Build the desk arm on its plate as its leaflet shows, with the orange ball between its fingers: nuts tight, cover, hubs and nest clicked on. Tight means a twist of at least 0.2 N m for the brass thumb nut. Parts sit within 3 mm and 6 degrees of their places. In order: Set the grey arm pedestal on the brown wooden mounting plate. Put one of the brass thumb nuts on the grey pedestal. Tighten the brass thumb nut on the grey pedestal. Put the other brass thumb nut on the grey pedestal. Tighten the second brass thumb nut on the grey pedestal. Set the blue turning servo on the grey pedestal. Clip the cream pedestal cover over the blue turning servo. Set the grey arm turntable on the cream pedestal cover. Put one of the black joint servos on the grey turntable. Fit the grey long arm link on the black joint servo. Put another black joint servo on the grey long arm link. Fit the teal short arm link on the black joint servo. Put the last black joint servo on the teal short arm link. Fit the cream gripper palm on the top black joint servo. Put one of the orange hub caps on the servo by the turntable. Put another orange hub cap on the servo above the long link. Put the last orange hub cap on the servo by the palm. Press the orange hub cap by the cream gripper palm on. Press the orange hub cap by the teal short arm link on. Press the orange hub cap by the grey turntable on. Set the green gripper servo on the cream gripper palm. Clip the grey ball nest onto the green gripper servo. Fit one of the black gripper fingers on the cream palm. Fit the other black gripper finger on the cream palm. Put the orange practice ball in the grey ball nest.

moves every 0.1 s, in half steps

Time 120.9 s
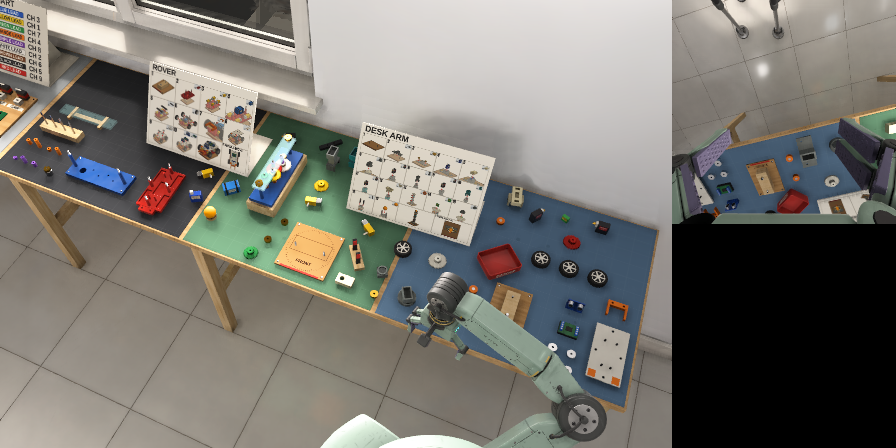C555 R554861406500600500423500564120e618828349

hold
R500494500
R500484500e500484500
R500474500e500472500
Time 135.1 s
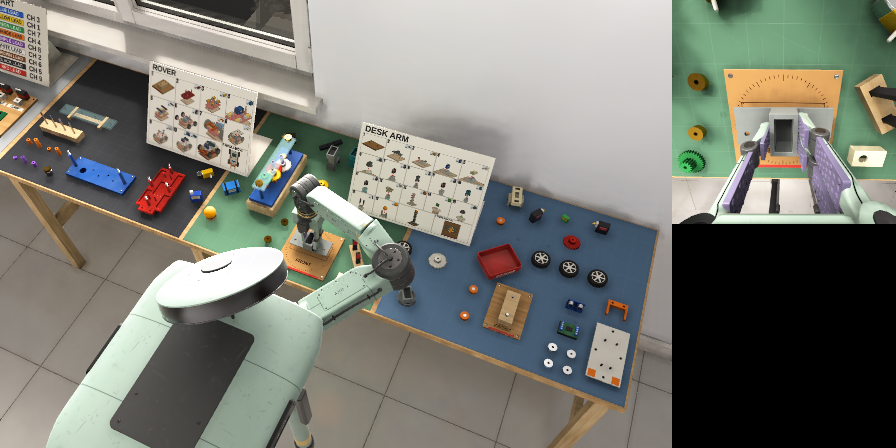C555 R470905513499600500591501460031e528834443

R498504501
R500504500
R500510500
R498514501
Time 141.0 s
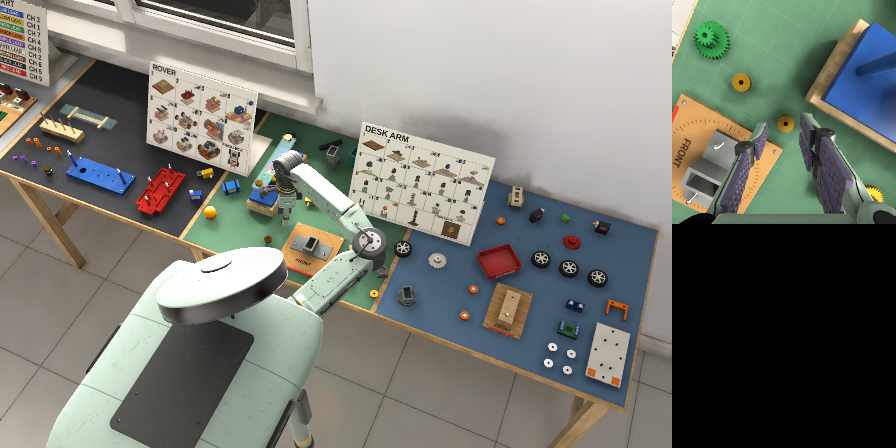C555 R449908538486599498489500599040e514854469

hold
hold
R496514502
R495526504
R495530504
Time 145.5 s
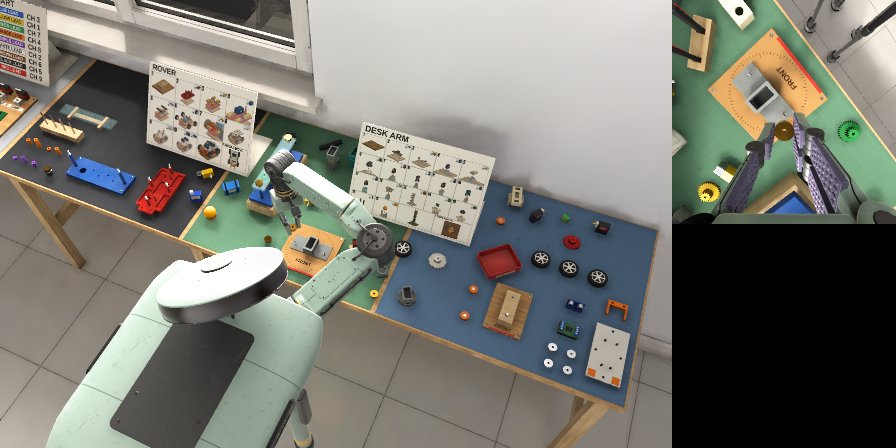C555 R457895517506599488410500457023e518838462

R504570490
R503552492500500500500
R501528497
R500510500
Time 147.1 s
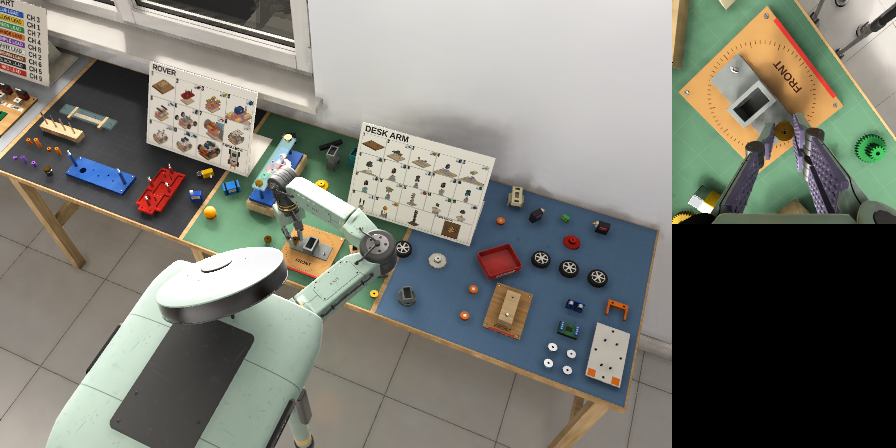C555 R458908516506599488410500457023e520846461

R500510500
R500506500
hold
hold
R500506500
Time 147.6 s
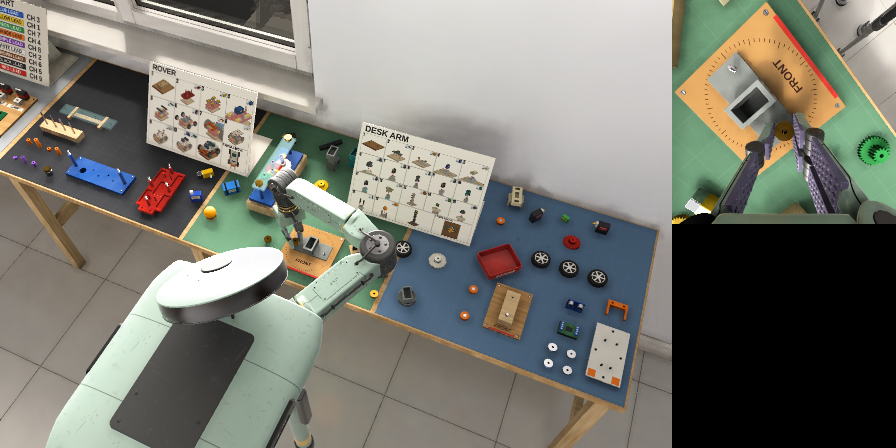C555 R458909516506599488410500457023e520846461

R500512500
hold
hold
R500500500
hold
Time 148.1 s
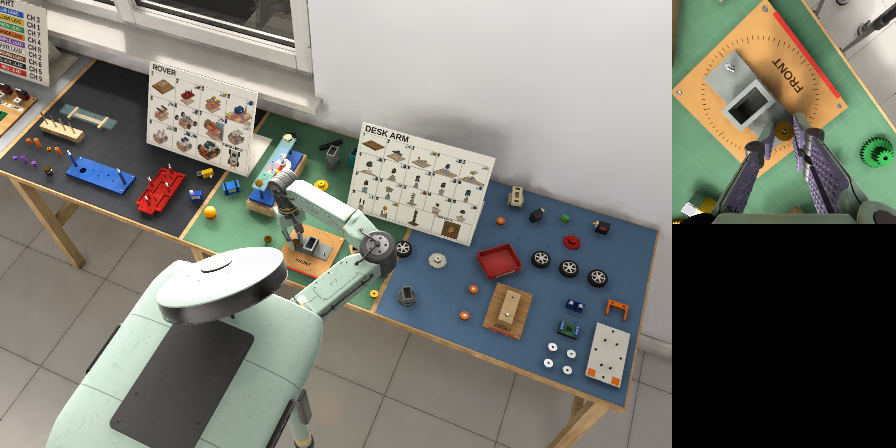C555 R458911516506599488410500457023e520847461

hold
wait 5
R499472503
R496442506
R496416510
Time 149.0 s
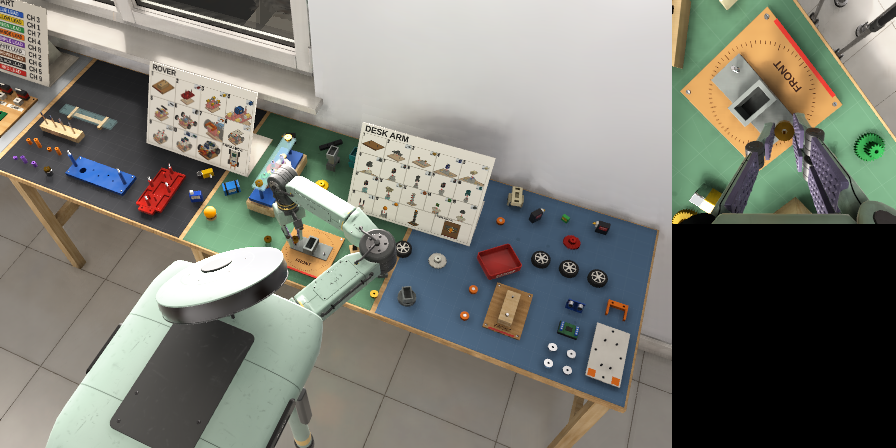C555 R457905517506599488410500457023e519844462

R495402513500502500500
R494398518498514501500
R492408521498528501500
R490440522500542500500
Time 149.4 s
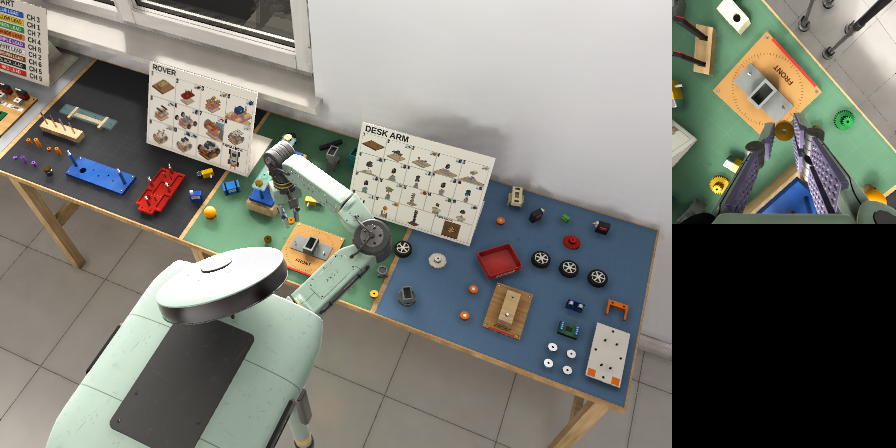C555 R456884520504599487406499467023e515834463

R492474521499552498500
R494490522500558500500
R492498521500560500500
R493500520500560500500
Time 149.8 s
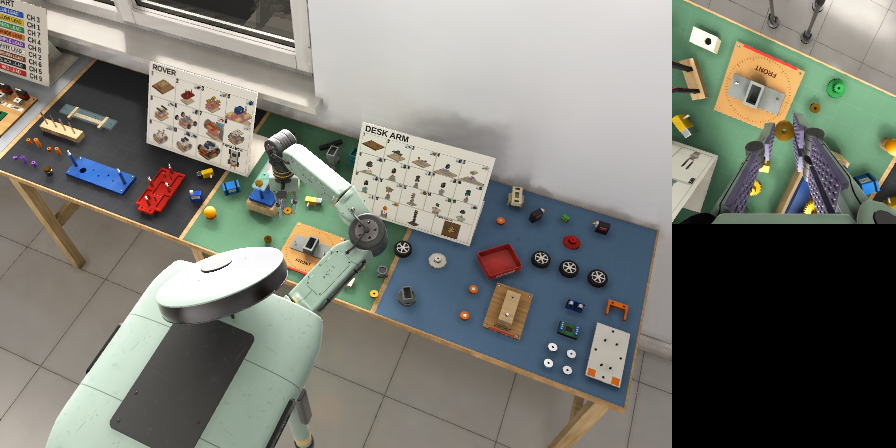C555 R454880525498599486400500508023e513831465

R493500520500558500500
R493500518500558500500e495484498
R493500518500558500500
R493500520500558500500
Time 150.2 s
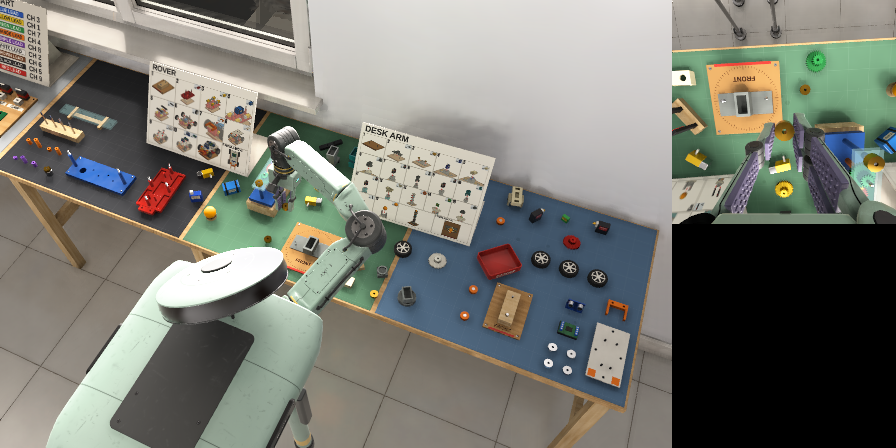C555 R452880529493599488414500551023e511828465

R493500520500558500500
R493500520501558502500
R493500520502558499500
R493500520502558499500
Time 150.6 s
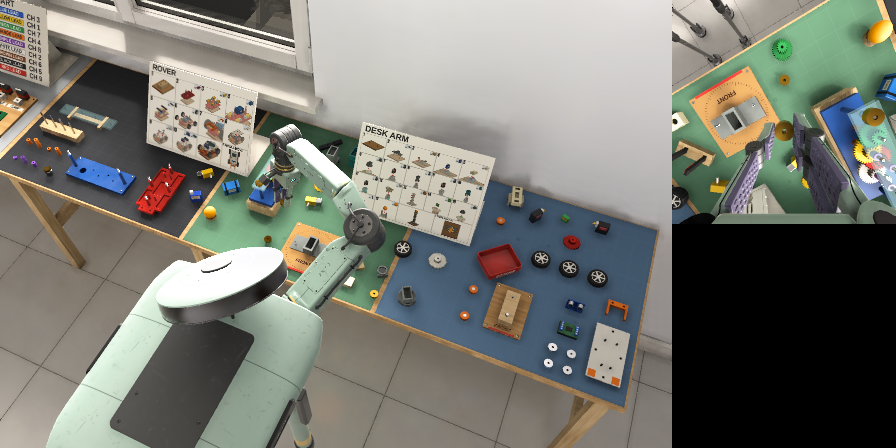C555 R451880534488599492444500583023e511825465

R492502521500558500500e500510504
R491512519500556500500e503520507
R490526517500552500500e502512504
R491538510500532500500e500508504
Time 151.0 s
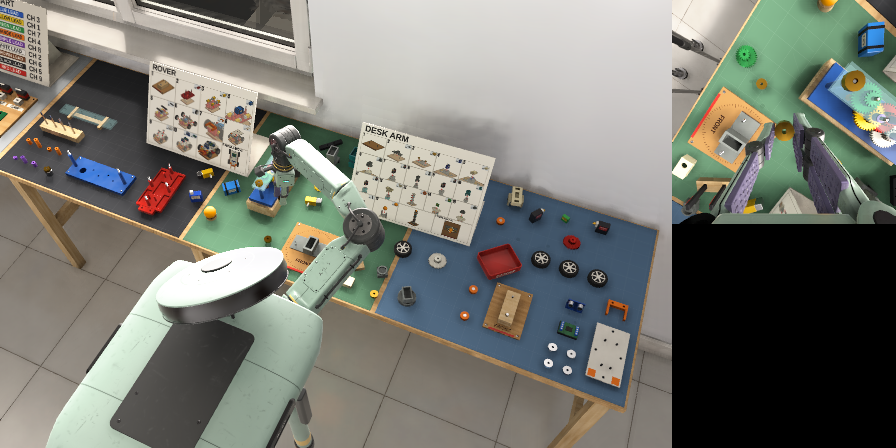C555 R449883538487599498483500599023e510827466

R493546503501514502500
R496532502
hold
hold
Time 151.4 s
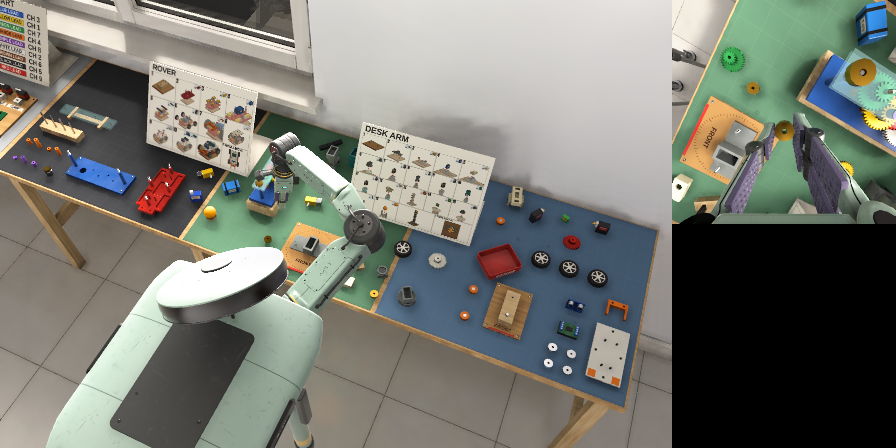C555 R448890539486599499490500599023e511830467

hold
R500516500
R500532500
R500538500
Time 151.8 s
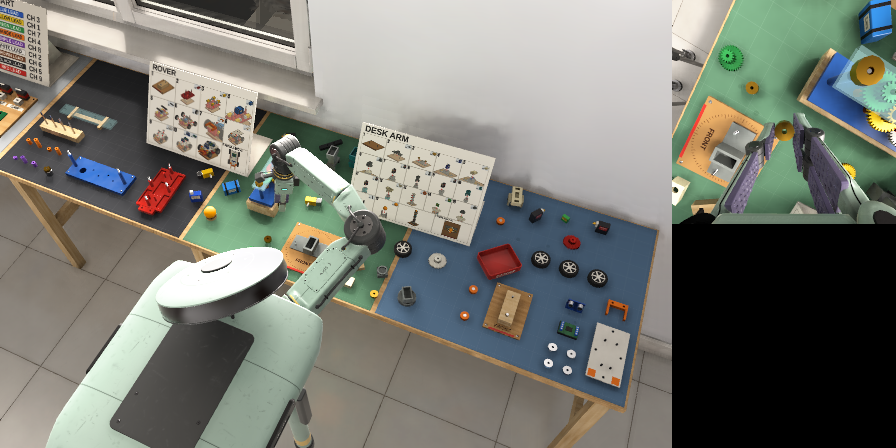C555 R448893539486599499490500599023e511831467

R500540500
R500538500
R500538500
R499538498
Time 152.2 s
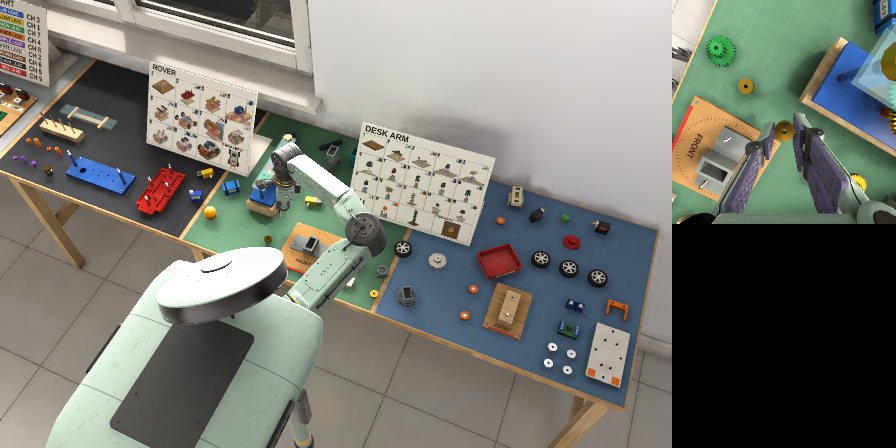C555 R448902539486599499489500599023e512835468

R499538498
R502538499
R500536500
R500536500
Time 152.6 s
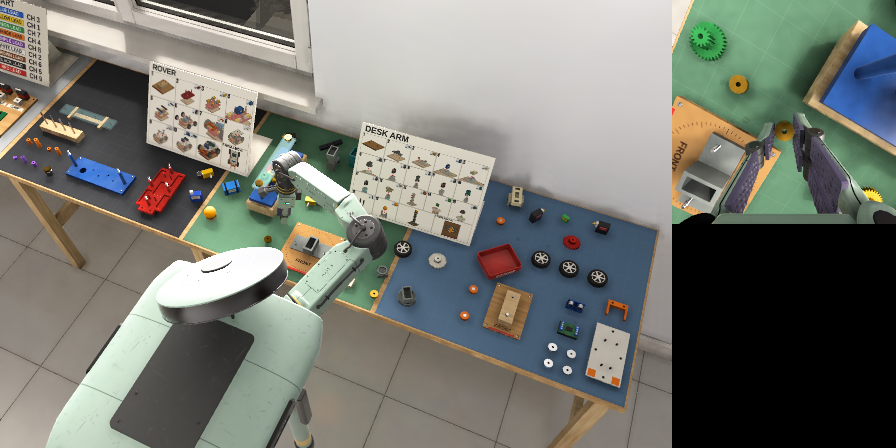C555 R448910538486599499489500599023e512839468

R500534500
R500520500499500498500
R500506500499500498510
hold
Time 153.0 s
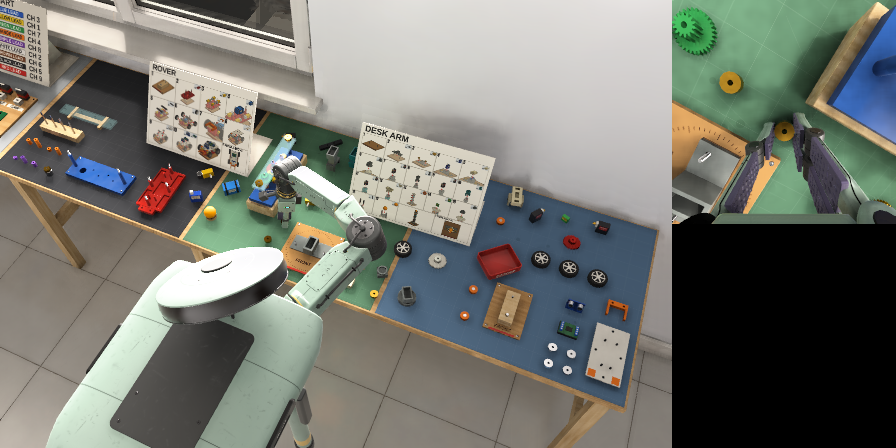C555 R448915538487599498489500599023e512841469

hold
hold
hold
hold
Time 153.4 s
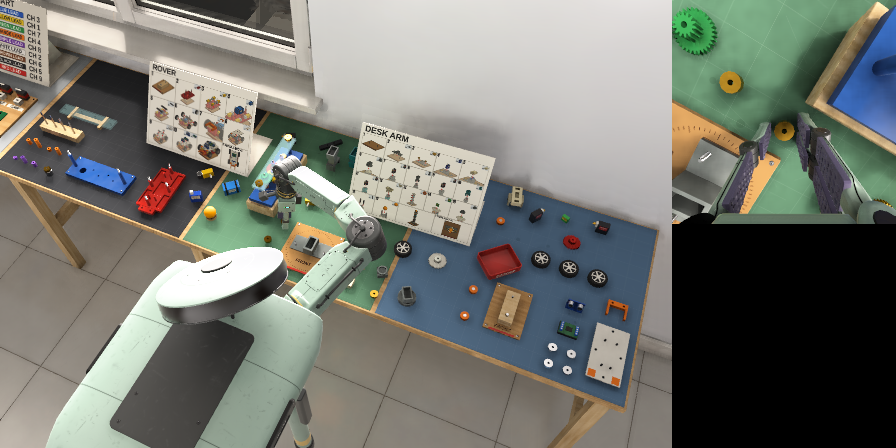C555 R448915538487599498489500599033e512841469

R503476501
R507448501
R511424500
R513410501
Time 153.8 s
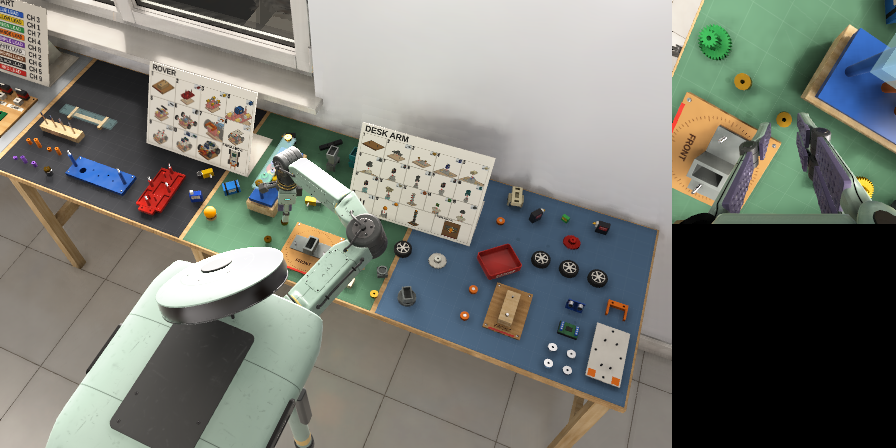C555 R450902539487599499489500599033e512837468

R515404500
R515406494500496500500
R523422473501478497500
R535446448500462496504
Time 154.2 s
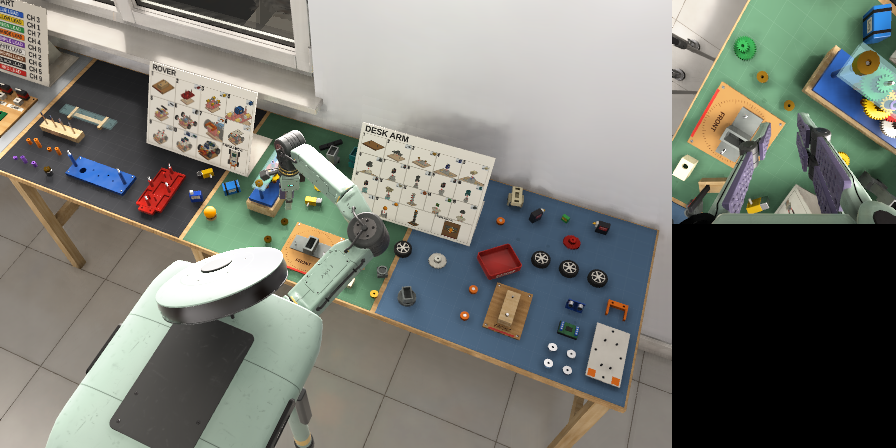C555 R454884535488599498479499598033e513828463

R535472433499452494500
R524492429501448493507
R499502435501444493500
R470502450501444493500
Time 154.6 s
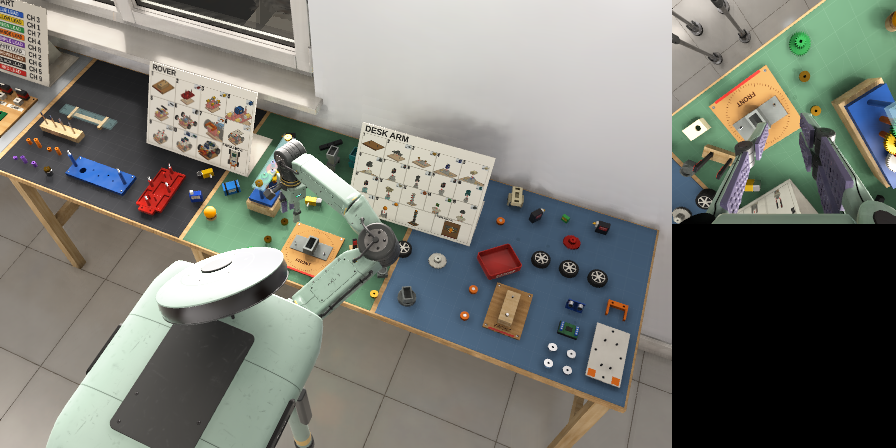C555 R457881520494600497443499582040e519827454

R443502474504446494500
R429504496504448494500
R422516511504446494500e457504557
R426532516503450497500e456510556
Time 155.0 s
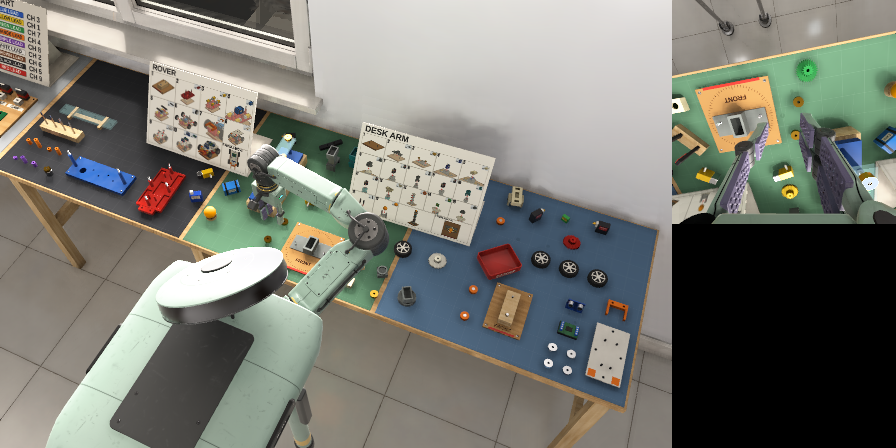C555 R441884520500600499415500552040e513827463

R445558515504464498500
R473578507502482499500
R490580502
R496576500501498502500
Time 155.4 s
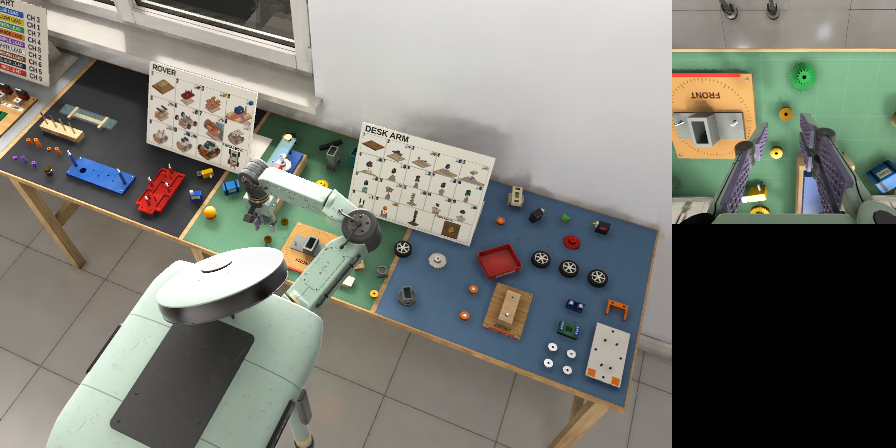C555 R435900521501600499409501541040e509834470

R500564500
R502550499
R500528500
hold
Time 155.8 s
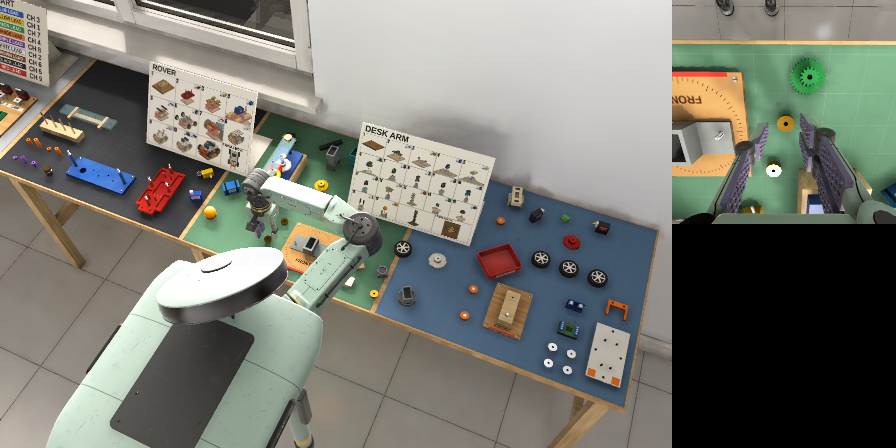C555 R435909521500600500409500541040e510839471

hold
hold
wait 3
R498514501
R496528502
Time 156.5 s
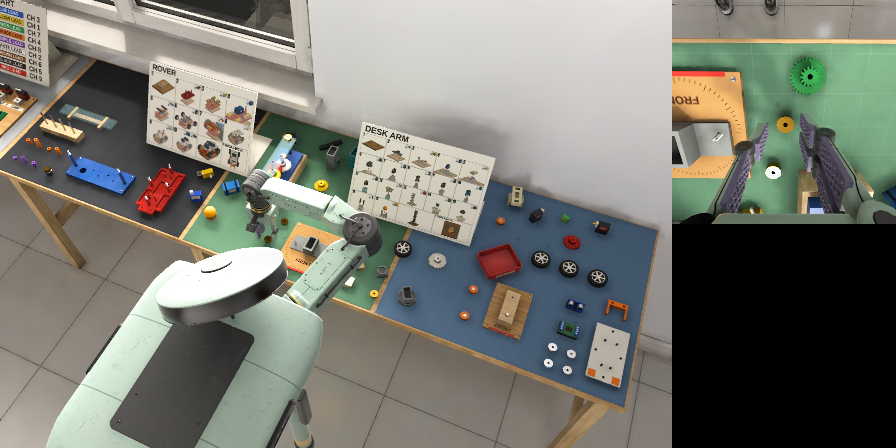C555 R435911521500600500409500541040e510840471

R496530502
R498526501
R500516500502500499500
hold
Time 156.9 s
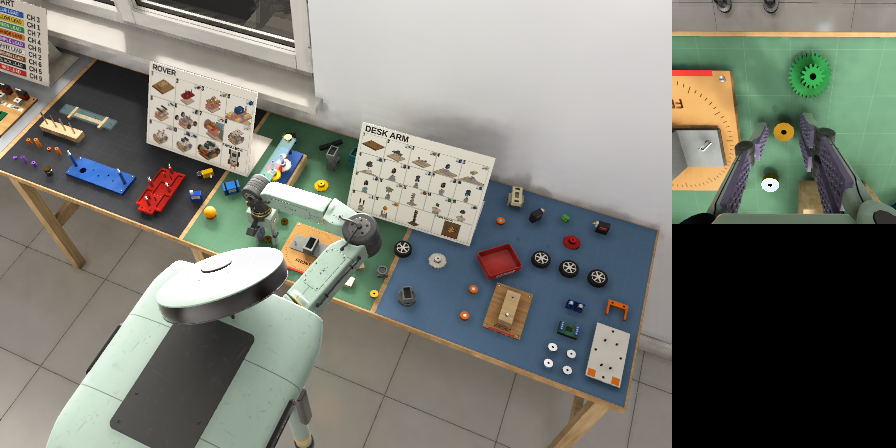C555 R435915522500600500409500541040e509842472

hold
hold
R500498500500500500473
hold
R500500500
